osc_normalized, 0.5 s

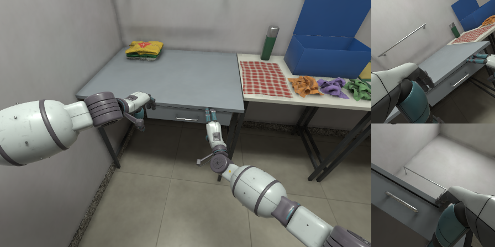R 920 -14 699, 87 17 -46, 45 10 89, 119, tips 21 -14 152, 29 141 149, 7 123 154. L 765 248 859, 31 -3 -95, -94 14 -31, 85, tips 21 -5 153, 30 -111 155, 6 -111 155. Base. Head 8 44. Camera 233 12 1356, 72 10 -69, 14 -99 0

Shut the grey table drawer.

[-0.206, -0.027, 0.061, -0.024, 0.114, -0.008, -1.00, 0.000, 0.000, 0.000, 0.012, -0.126, 0.064, -0.011, -0.092, 0.034, -0.013, -0.009, 0.005, 0.000, -0.015, 0.000, -1.00, -0.001, 0.094, -0.005, 0.001, -0.096, -0.005, -0.001, -0.096, 0.001, -0.001, 0.000, 0.000, 0.000, 0.000]
